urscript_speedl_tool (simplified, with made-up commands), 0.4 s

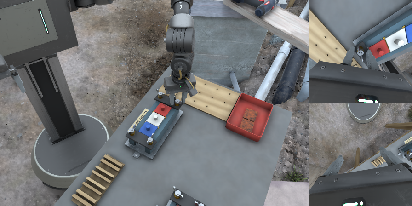R -452 579 513, 0 100 0, 85 0 53, 110. L 97 780 671, 0 100 0, -97 0 -22, 36. Base. Camera 1716, 1 76 64, 100 -1 0

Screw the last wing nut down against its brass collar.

right: speedl(in_tool([0.000, 0.000, 0.000, 0.00, 0.00, 0.00]), a=5)
right: rq_move(0)
left: speedl(in_tool([-0.001, 0.000, -0.102, 0.00, 0.00, 0.01]), a=5)
left: rq_move(78)
set_base([0.000, 0.000, 0.000])
